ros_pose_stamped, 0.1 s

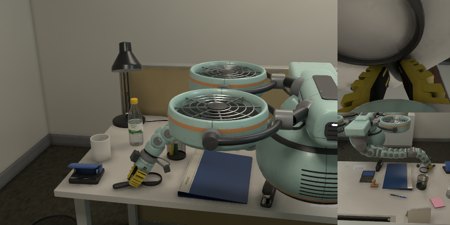R 148 603 18, -23 52 -82, -91 -41 0, 15. Camera -1103 185 775, 91 20 -35, 21 -98 -3
pose: {position: {x: 0.1481, y: 0.6033, z: 0.0180}, orientation: {x: -0.801, y: 0.519, z: 0.250, w: 0.161}}
gripper: {position: 0.0149}

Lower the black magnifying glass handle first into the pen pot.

pose: {position: {x: 0.1480, y: 0.6033, z: 0.0310}, orientation: {x: -0.801, y: 0.519, z: 0.250, w: 0.162}}
gripper: {position: 0.0102}
